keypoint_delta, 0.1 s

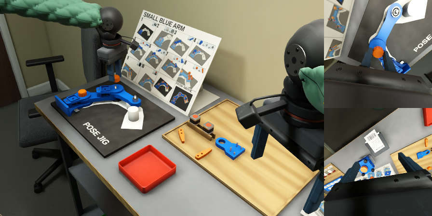R 195 363 326, 0 100 0, -42 0 91, 110. L -169 545 969, 0 100 0, -51 0 -86, 31. Base. Camera 663, 0 58 81, 100 -1 0

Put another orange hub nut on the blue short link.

R501501500499499500499499500 L496511504517500526485500473
